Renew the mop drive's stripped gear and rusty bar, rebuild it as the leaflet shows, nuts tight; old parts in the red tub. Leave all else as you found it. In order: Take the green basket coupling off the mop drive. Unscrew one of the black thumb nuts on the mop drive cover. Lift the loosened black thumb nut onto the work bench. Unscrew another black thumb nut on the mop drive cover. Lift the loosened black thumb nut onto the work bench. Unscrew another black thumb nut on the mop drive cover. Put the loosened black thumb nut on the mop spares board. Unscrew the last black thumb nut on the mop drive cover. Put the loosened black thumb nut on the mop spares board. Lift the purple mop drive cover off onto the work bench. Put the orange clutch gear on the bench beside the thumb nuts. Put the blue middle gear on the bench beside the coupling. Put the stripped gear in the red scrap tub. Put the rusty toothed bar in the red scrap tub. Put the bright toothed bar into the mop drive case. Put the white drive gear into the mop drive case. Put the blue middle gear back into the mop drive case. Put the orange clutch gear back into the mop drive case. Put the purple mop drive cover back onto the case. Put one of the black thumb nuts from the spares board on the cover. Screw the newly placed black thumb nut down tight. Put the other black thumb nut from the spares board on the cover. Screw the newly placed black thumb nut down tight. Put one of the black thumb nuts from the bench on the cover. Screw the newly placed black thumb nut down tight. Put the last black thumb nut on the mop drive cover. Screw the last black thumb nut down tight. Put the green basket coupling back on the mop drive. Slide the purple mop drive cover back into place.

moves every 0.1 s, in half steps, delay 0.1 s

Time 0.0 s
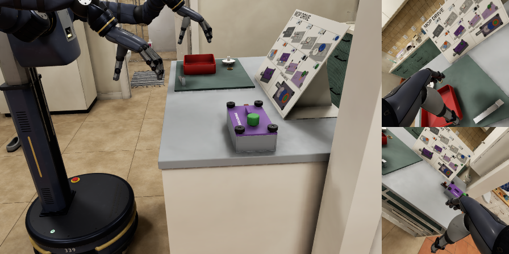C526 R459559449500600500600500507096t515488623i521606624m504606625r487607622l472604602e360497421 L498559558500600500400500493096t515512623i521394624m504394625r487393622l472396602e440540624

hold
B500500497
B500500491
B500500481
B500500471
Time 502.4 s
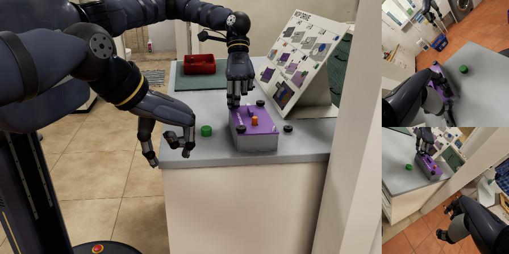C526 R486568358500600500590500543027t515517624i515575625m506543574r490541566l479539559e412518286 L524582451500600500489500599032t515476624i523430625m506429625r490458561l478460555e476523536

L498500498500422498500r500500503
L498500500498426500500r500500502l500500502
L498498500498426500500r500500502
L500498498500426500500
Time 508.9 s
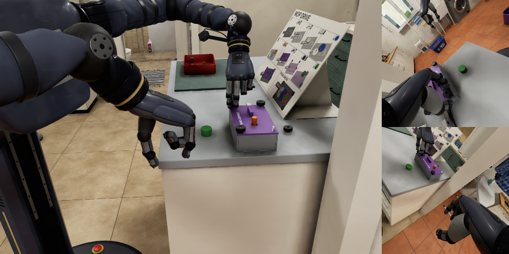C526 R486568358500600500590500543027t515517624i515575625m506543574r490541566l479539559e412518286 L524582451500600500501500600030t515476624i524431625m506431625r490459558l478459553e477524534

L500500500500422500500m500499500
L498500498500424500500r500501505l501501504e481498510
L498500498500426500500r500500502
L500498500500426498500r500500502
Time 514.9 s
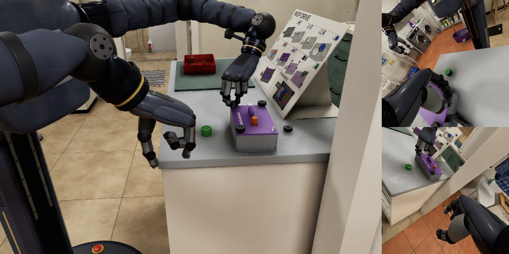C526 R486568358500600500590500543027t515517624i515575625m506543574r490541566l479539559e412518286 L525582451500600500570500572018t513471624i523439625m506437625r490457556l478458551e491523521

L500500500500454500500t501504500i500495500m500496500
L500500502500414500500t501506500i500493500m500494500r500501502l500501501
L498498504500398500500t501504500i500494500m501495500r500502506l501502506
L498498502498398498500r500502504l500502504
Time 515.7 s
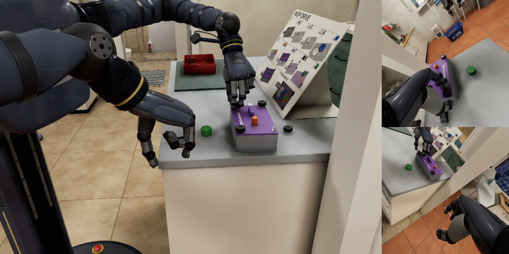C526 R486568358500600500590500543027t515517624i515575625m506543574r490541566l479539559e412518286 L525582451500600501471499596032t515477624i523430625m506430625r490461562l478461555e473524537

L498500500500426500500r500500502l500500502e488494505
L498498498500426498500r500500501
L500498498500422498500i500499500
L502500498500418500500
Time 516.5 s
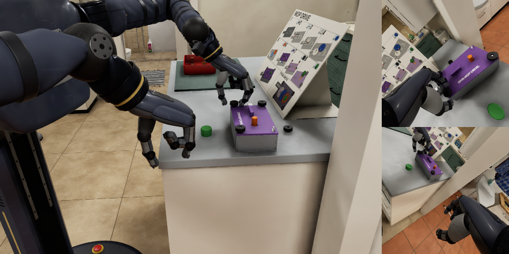C526 R486568358500600500590500543027t515517624i515575625m506543574r490541566l479539559e412518286 L524582451500600499400500504032t515477624i523429625m506430625r490460566l479461559e481523531

L502500500502388502500
L502502500502390502500e562482406
L500502498502390502500e550450405
L500498498502390502500e537434409
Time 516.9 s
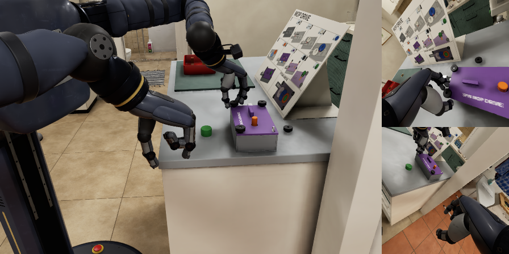C526 R486568358500600500590500543027t515517624i515575625m506543574r490541566l479539559e412518286 L525582451501600499438499422033t515477624i523429625m506430625r490460566l479461559e499517507

L500498500502400504500e522436426
L500498500502430504500e510456453
L500498500500462502500
L500500502500486500500
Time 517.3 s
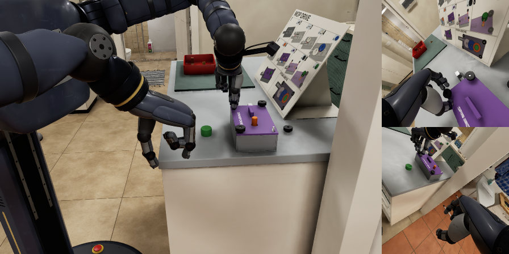C526 R486568358500600500590500543027t515517624i515575625m506543574r490541566l479539559e412518286 L525582450500600500496500400032t515477624i523429625m506430625r490460566l479461559e503508496

hold
hold
hold
Lt500496500i500504500m500505500
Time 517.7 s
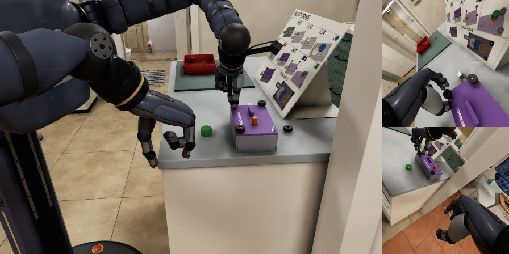C526 R486568358500600500590500543027t515517624i515575625m506543574r490541566l479539559e412518286 L525582451501600500499500400032t515477624i523429625m506430625r490460566l479461559e503508496

hold
Lm500505500
L500500500500502500500t500497500i500504500m500505500
Lt500497500m500505500
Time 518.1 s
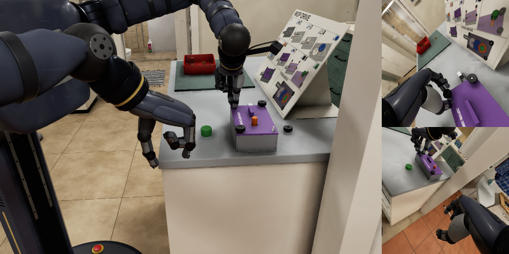C526 R486568358500600500590500543027t515517624i515575625m506543574r490541566l479539559e412518286 L525582451500600500499500400024t515473624i523433625m506435625r490460566l479461559e503508496

L500500500500502500500t500497500i500504500m500505500
Lt500497500i500504500m500500499
L500498500500510500500t500501500i500504500m500499499
L500500500500550500500i500504500
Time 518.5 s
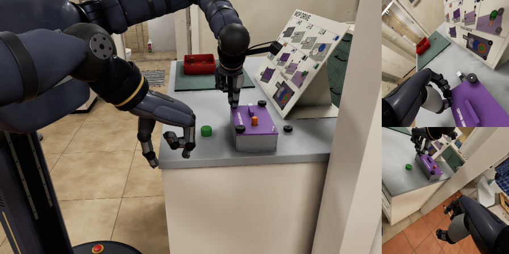C526 R486568358500600500590500543027t515517624i515575625m506543574r490541566l479539559e412518286 L525582451500600500496500400019t515471624i523438625m506437625r490460566l479461559e502508496

L498500500500590500500t500497500i500501500m500502500e481486540
L498498500500608500500t501488497i499504498m500506498r500499498l500499499
L498500500500612500500t501481495i499508497m500509497r500500497l501500497e462494575
L498500500500612500500t501481494i499509497m499509496l501499497e452522594
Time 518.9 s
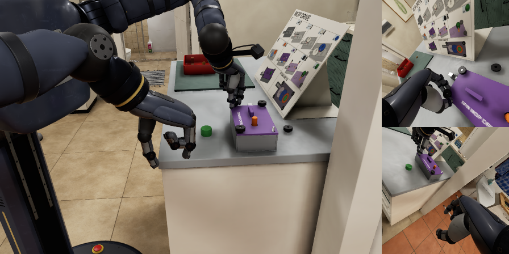C526 R486568358500600500590500543027t515517624i515575625m506543574r490541566l479539559e412518286 L525582451500600500443500418017t516470624i524438625m506438625r490460566l478461559e499506504

L498498500500612500500i499509497m499509496r500500497
L498500502498610500500r500500497l501499498
L498500502498608500500t500483494l500500498
L498498502500598498500r500500497l500500498
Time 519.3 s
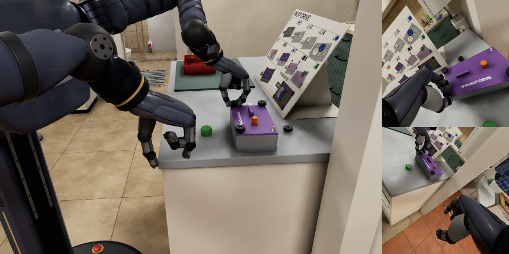C526 R486568358500600500590500543027t515517624i515575625m506543574r490541566l479539559e412518286 L525582451499600500400499499015t517468624i524439625m505439624r490460561l479460555e482515530

L500498502498586498500
L502498502498580500500i498510497r500499497l500499498e453518538
L502498502498576500500
L502498502498572500500
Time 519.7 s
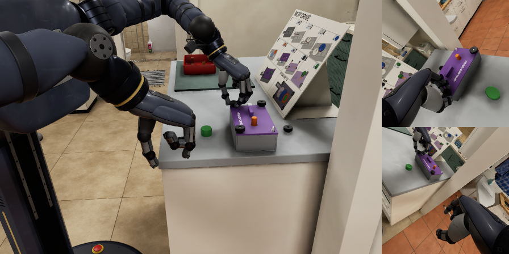C526 R486568358500600500590500543027t515517624i515575625m506543574r490541566l479539559e412518286 L525582451500600501421499561014t516468624i524439625m505439624r490459558l479460553e472519538

L502498502498570500500r500499498l500499498e496510502
L502498502498570500500
L502498500498572502500e521512488
L502498500500572502500t499483495r500498499
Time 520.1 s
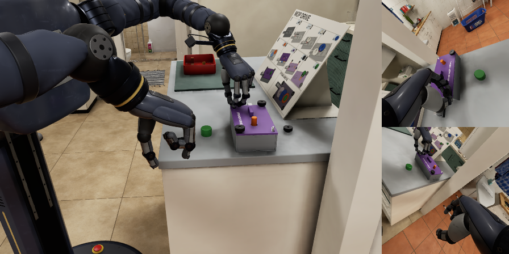C526 R486568358500600500590500543027t515517624i515575625m506543574r490541566l479539559e412518286 L525582451501600500464500593014t516468624i524439625m505439624r490458556l478458551e473521537

L502500500500582502500e542514470
L502498500500596500500
L502498498500604500500
L502500498500610502500
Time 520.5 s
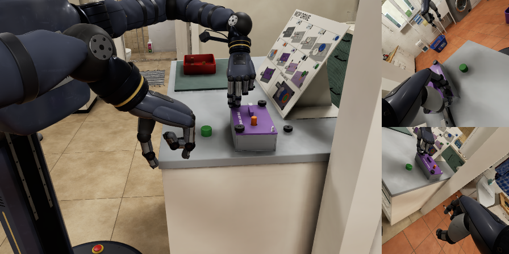C526 R486568358500600500590500543027t515517624i515575625m506543574r490541566l479539559e412518286 L525582451501600500529499596015t516468624i524439625m505439624r490457556l478458551e484523528

L500498498500584502500
L500498498500538502500
L500498500500508500500
L498498500t498485495i498507498m501507498
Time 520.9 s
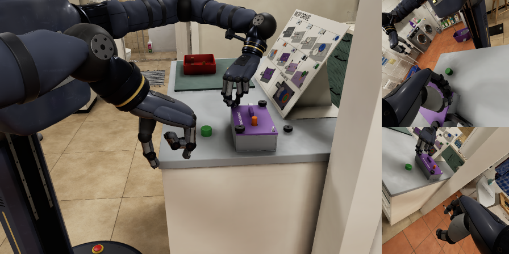C526 R486568358500600500590500543027t515517624i515575625m506543574r490541566l479539559e412518286 L525582451500600500570500571015t516469624i524439625m505439624r490457556l478458551e491524521

Lt498489496i499506498m501506498
Lt500495498i499503499m500503499
Lt501500500i501500500m499501499
L500500500500498500500t501501500i500498500m499499499
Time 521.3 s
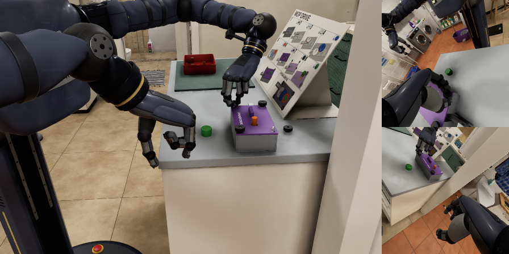C526 R486568358500600500590500543027t515517624i515575625m506543574r490541566l479539559e412518286 L525582451500600500570500571016t515470624i524439625m506438625r490457556l478458551e491524521

L500500500500494500500t501502500i500497500m500497499
L500500500500466500500t500503500i500496500m500496500
L500500500500424500500t500506500i500492500m500493500r500502502l500501502e454500552
L498498502500400500500i500494500m500495501r500501504l500501503
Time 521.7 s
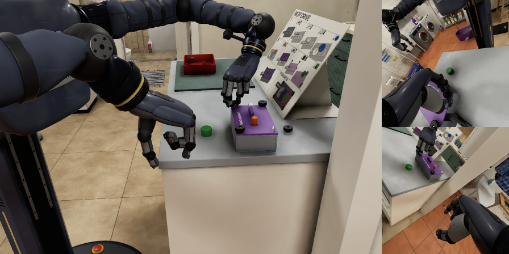C526 R486568358500600500590500543027t515517624i515575625m506543574r490541566l479539559e412518286 L526582451500600500555500584023t515473624i524435625m505435624r490457556l478458551e486524526

L496498504500396500500r500502507l501502506
L498500502498404500500t500501500m501499501l500500504
L500500498498414498500m501499500l500500502
L500500498500422498500r500500502l500500502
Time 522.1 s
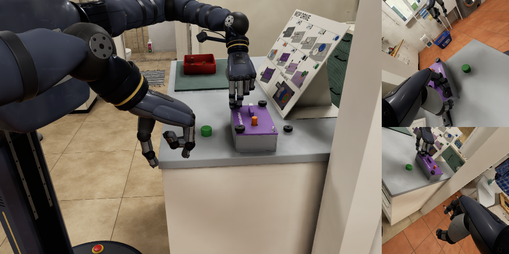C526 R486568358500600500590500543027t515517624i515575625m506543574r490541566l479539559e412518286 L525582451500600500483500599032t515477624i524430625m506430625r490459563l478460556e474524537

L498498498500424500500r500500502
L498498500500426500500
L500500498500426500500r500500502l500500502
L500500498500424500500e513492489
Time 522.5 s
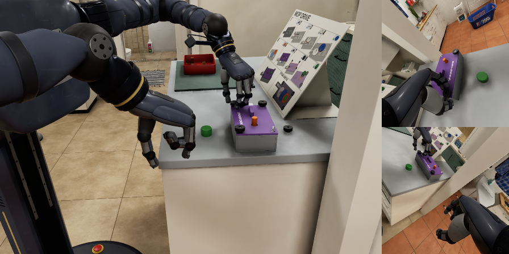C526 R486568358500600500590500543027t515517624i515575625m506543574r490541566l479539559e412518286 L525582451500600500438500578032t515477624i524430625m506430625r490459564l478460558e471525539

L502500498500420500500r500501501
L502498498500414500500l501501501
L500500500500404500500
L502500500500396500500e578488425
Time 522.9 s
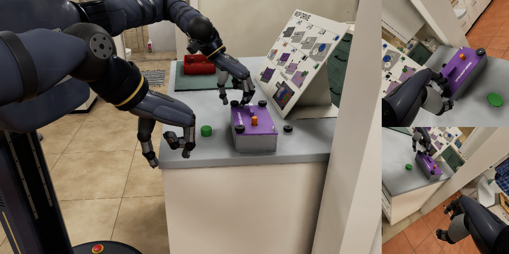C526 R486568358500600500590500543027t515517624i515575625m506543574r490541566l479539559e412518286 L525582451499600500402499520032t515477624i524430625m506430625r490460566l479461560e480523532

L502502498502390500500
L502500498502388500500
L500500498502390502500e568488402
L500502498502390504500e554460407
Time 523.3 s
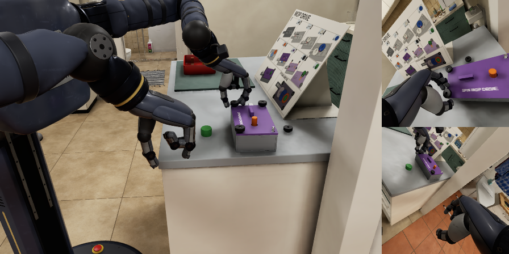C526 R486568358500600500590500543027t515517624i515575625m506543574r490541566l479539559e412518286 L525582450501600498419500441032t515477624i524430625m506430625r490460566l479461560e496521513

L500500500502390502500e540440408
L500498500502394502500e525434420
L500496500502420502500e513450443
L500498500500454502500
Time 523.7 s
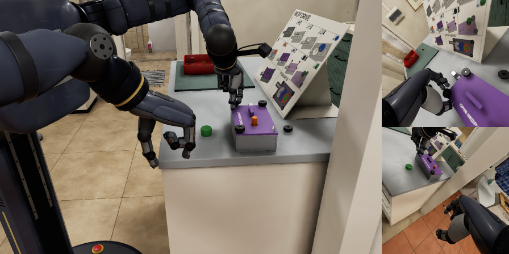C526 R486568358500600500590500543027t515517624i515575625m506543574r490541566l479539559e412518286 L526582450501600500485500401032t515477624i524430625m506430625r490460566l479461560e502509497

L500500500500480502500
hold
hold
hold
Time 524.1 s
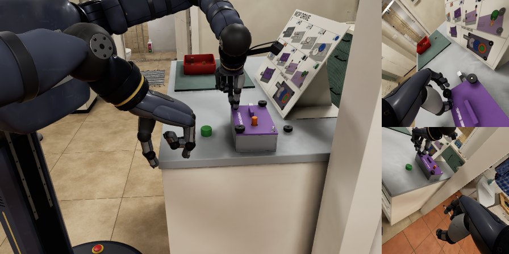C526 R486568358500600500590500543027t515517624i515575625m506543574r490541566l479539559e412518286 L526582451500600500499500400032t515477624i524430625m506430625r490460566l479461560e503509496

hold
Lt500497500i500503500m500503500
Lt500495500i500505500m500505500
L500498502500502500500
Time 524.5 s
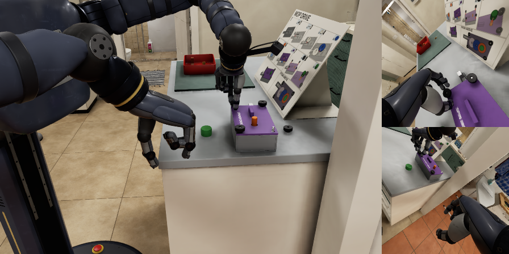C526 R486568358500600500590500543027t515517624i515575625m506543574r490541566l479539559e412518286 L526582450500600500499500400031t515476624i524430625m506430625r490460566l479461560e503509496

Lt500496500i500505500m500505500
L500500500500502500500t500496500i500505500m500505500
Lt500496500i500505500m500505500
Lt500496500i500506500m500499500
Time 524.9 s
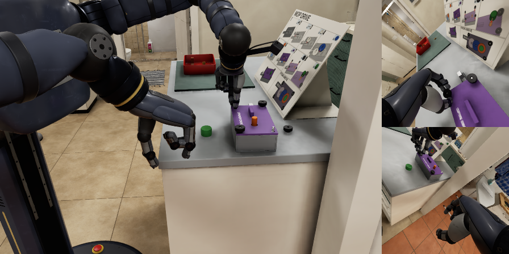C526 R486568358500600500590500543027t515517624i515575625m506543574r490541566l479539559e412518286 L526582451500600500498500400020t515471624i524437626m506436626r490460566l479461560e503509496

L500500498500510500500t500498499i499502499m500502499
L500500498500550500500t500490497i499505498m500506497r500499498l500499498e491488517
L498500500500590500500t501485495i498508497m499510496r500500497l500500497
L498500502500608500500l501500497e471488563
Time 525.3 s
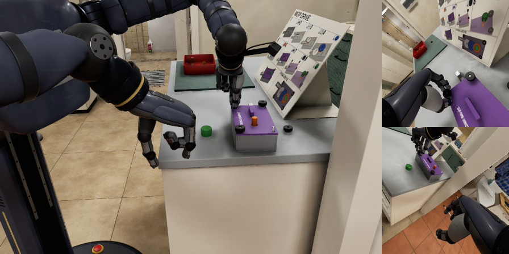C526 R486568358500600500590500543027t515517624i515575625m506543574r490541566l479539559e412518286 L526582450500600500472500404016t516469624i524439625m506437625r490460565l479461559e501507500

L498500502500612500500t501484495i498508497r500500497l501500497
L498500500500614500500t500482494i498509497m500509497r500500497
L498500500498612500500l500500498
L498500502498610500500r499500497l500500498
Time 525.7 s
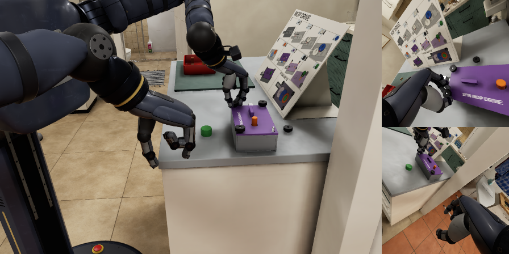C526 R486568358500600500590500543027t515517624i515575625m506543574r490541566l479539559e412518286 L525582450499600500409500459015t516468624i523439625m506438625r491460561l479461555e490510519

L498500502500608500500l500500498
L498500502500598498500
L500500502498586498500t499483494r500499498l500499498
L500500502498580500500
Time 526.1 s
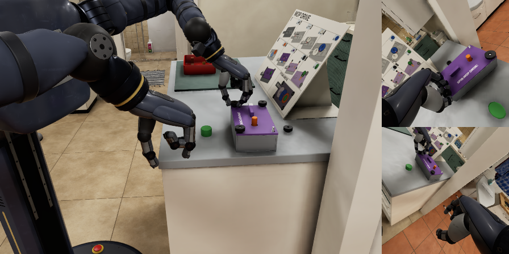C526 R486568358500600500590500543027t515517624i515575625m506543574r490541566l479539559e412518286 L525582451500600501406500535015t516468624i523439625m506438625r490460559l479460553e475518535

L500500502498576500500
L502500502498570500500r500499499l500499499
L502498502498570502500
L502500502498570502500e508510497
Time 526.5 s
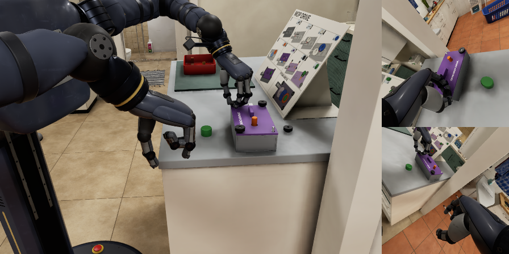C526 R486568358500600500590500543027t515517624i515575625m506543574r490541566l479539559e412518286 L525582451501600501440500580015t516468624i523439625m506438625r490459557l478459552e472520538

L502500502498572502500t499483494r500499499l500499499
L502498502500574502500e529506482
L502500500500582500500e542516470
L502500500500594502500
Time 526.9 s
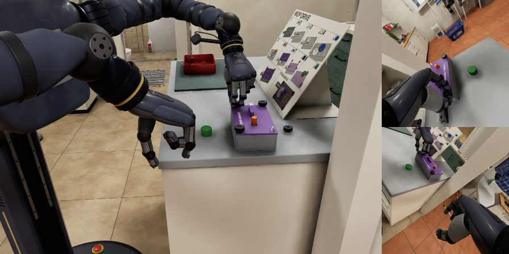C526 R486568358500600500590500543027t515517624i515575625m506543574r490541566l479539559e412518286 L525582451501600501492499600015t516468624i523439625m506438625r490458556l478458551e477523534

L502500500500604502500
L502500498500610502500
L502498498500582502500
L502498496500536502500
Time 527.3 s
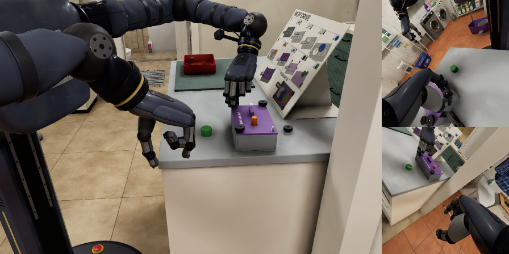C526 R486568358500600500590500543027t515517624i515575625m506543574r490541566l479539559e412518286 L526582451501600500563500577015t516468624i523440625m506438625r490458556l478458551e490524522

Lt498485495i499507498m500507497r499499500
L498498500500502500500t497487496i499506498m500506497
Lt497488496i499505498
Lt498489497
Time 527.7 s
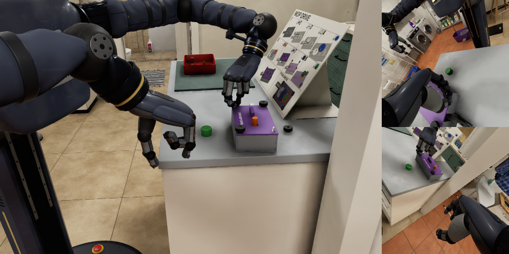C526 R486568358500600500590500543027t515517624i515575625m506543574r490541566l479539559e412518286 L526582451500600499570500571015t514469624i524440625m506437625r490457556l478458551e491524521

Lt500495498i500502499m500503499
Lt501500500i500500501m500500501
L500498500500496500500t501501500i500498500m500498500
L500500500500494500500t500502500i500497500m500497500
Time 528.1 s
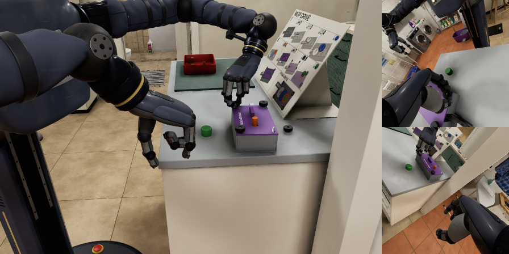C526 R486568358500600500590500543027t515517624i515575625m506543574r490541566l479539559e412518286 L526582451500600500570500572018t515470624i524439626m506436626r489457556l478458551e491524521

L498500500500468500500t500503500i500496500m500496500
L498500500500426500500t500506500i500492500m500494500r500501502l501501502
L498500504500402500500r501503504l500501503e439496561
L498498504500396500500r500502507l501502506
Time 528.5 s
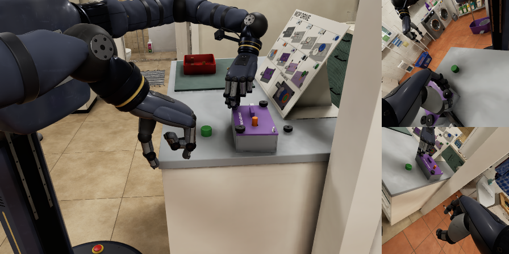C526 R486568358500600500590500543027t515517624i515575625m506543574r490541566l479539559e412518286 L526582451500600501538499592028t515475624i524433625m506431626r490458557l478458552e486524526

L500498500498402500500r500500504l500501504
L500500498498414498500r500500503
L500500498500422498500r500500502l500500502
L498500498500424500500
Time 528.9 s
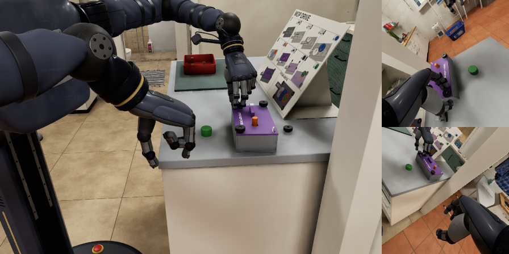C526 R486568358500600500590500543027t515517624i515575625m506543574r490541566l479539559e412518286 L526582451500600501462500593032t514477624i524430625m506429625r490460563l478460557e472524538

L498498500500426500500r500500502
L500498500500426500500r500500502l500500501
L500500498500424500500
L502500498500420500500
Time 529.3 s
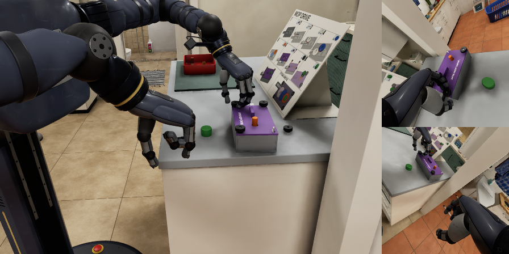C526 R486568358500600500590500543027t515517624i515575625m506543574r490541566l479539559e412518286 L525582451500600500418499558033t514477624i524430625m506429625r490460565l478460558e472525538

L502500498500414500500l501501501
L502500498500404500500
L502500498500398500500
L500502498502394500500e583486413
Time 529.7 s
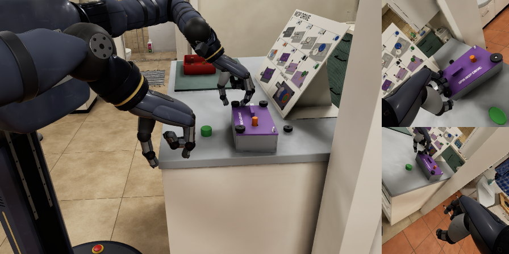C526 R486568358500600500590500543027t515517624i515575625m506543574r490541566l479539559e412518286 L525582451500600499400500491033t515477624i524430625m506429625r490460566l479461559e484524528

L502500500502392500500
L502498500502394502500e565488410
L500502498502394504500e555470411
L500500498502394502500e543444412
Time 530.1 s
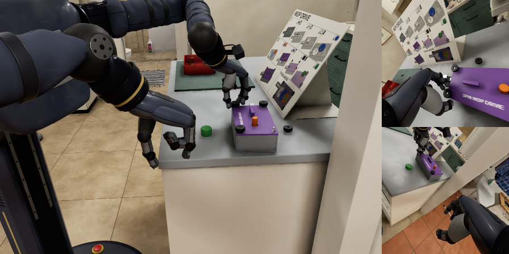C526 R486568358500600500590500543027t515517624i515575625m506543574r490541566l479539559e412518286 L526582450500600498438499422033t515477624i524430625m506429625r490460566l479461559e499520509

L500498500504406502500e528438425
L500498500502436502500e514456451
L500498500500466502500e506476473
hold
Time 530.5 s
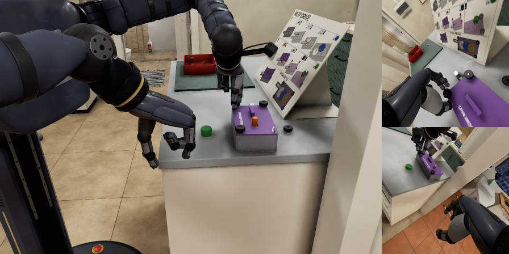C526 R486568358500600500590500543027t515517624i515575625m506543574r490541566l479539559e412518286 L526582450501600500484500401033t515477624i524430625m506429625r490460566l479461559e502511498

hold
hold
hold
Lt500496500i500505500m500505500
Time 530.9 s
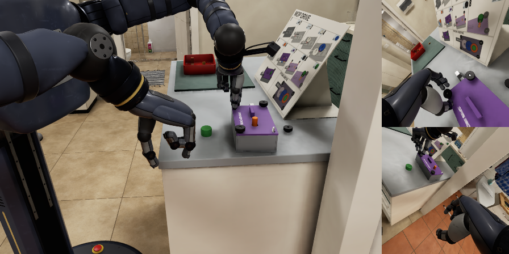C526 R486568358500600500590500543027t515517624i515575625m506543574r490541566l479539559e412518286 L526582450500600500485500401033t515477624i524430625m506429625r490460566l479461559e502510498

hold
Lt500496500m500505500
L500500500500502500500t500496500i500505500m500505500
Li500505500m500505500
